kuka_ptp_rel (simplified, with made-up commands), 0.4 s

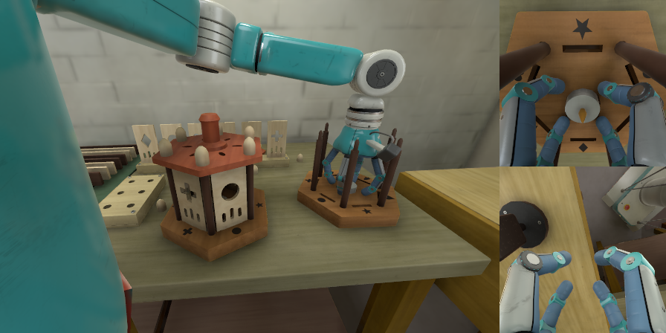R joints 81 74 -59 117 103 -97 -25, 421 -284 235, -1 -1 -100, 5 100 -1, 39, tips 0 -26 123, 26 0 123, 0 26 123, -26 0 123. L joints 72 47 -75 83 82 -80 59, 545 232 39, 0 1 -100, -99 -15 0, 49, tips 0 31 123, 35 0 123, 0 -31 123, -32 0 123. Torso joints 427. Base. Head 52 24. Camera 156 72 254, 56 72 -42, 78 -62 -2

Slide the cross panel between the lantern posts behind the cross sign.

R: GRIP(39.0)
L: PTP_REL {A1 4.07, A2 2.82, A3 3.11, A4 3.31, A5 3.47, A6 -5.77, A7 1.04}
L: GRIP(49.9)
L: SET_index({index_x -3.5, index_y 0.0, index_z -0.1})
